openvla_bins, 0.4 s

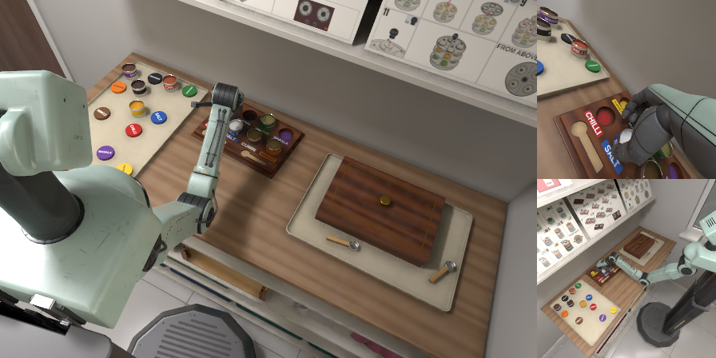R -144 -214 1333, -6 55 84, 9 -83 55, 58, tips 20 17 149, 31 94 150, 8 94 150, -13 50 74. Base. Camera 1075, 5 -55 -83

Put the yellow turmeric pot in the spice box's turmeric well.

57 112 133 128 128 128 133 128 128 128 128 128 128 128 128 128 128 127 131 128 128 128
